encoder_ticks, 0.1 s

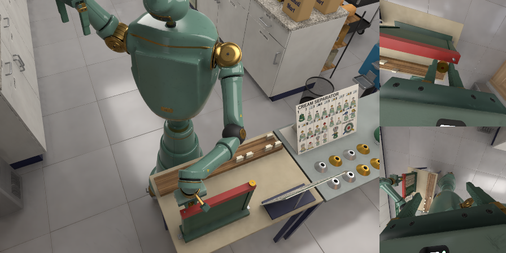R joints 170 34 -117 83 -100 153 -172, 285 -221 860, 15 -1 -99, -42 -91 -5, 110. L joints 53 20 -36 70 94 -138 118, 538 231 324, -1 1 -100, 64 -76 -1, 26. Torso joints 552. Base. Camera 944 350 1364, -58 -17 -79, -28 96 0
3981,2430,718,2990,906,3787,89,110,2653,2276,1636,2849,3120,479,3388,26,552,0,0,2048

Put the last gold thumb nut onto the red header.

3982,2428,719,2989,907,3788,90,110,2690,2224,1639,2741,3022,561,3292,15,552,0,0,2048
